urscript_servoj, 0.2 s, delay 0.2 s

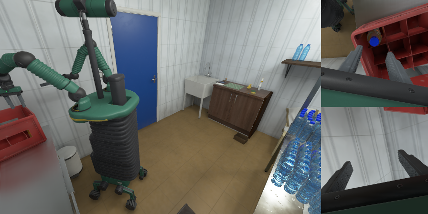R joints -15 12 13 139 12 -47 -8, 551 20 491, 91 33 -25, -34 94 0, 100. L joints 44 35 46 89 -26 68 -45, 523 295 402, 0 0 -100, 79 61 0, 52. Torso joints 861. Base. Camera -692 921 891, 18 -86 -47, -98 -22 2
servoj([-0.2551, 0.2069, 0.2354, 2.4178, 0.2033, -0.8139, -0.1482]) # right
rq_move(24) # right
servoj([0.7630, 0.6075, 0.8024, 1.5450, -0.4575, 1.1791, -0.7874]) # left
rq_move(134) # left
set_torso([0.861])
set_base([0.000, 0.000, 0.0000])

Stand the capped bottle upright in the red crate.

halt
